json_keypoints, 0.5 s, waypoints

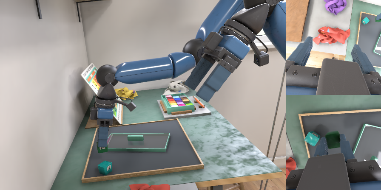R 691 -209 90, 21 -2 -98, -8 -100 0, 31. L 495 132 313, 63 -13 -77, -20 -98 0, 94. Camera 750 650 457, -24 -94 -25, -96 27 -10
{"right": {"points": [665.8, -207.4, 207.1, 693.4, -183.8, 89.9, 689.1, -235.0, 89.8]}, "left": {"points": [420.0, 147.0, 404.8, 484.1, 75.8, 312.8, 506.8, 187.5, 312.7]}}

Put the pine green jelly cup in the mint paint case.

{"right": {"points": [522.5, -309.6, 225.1, 555.3, -306.5, 107.9, 531.8, -340.9, 107.8]}, "left": {"points": [419.3, 146.6, 405.1, 483.6, 75.5, 313.1, 506.2, 187.2, 313.1]}}
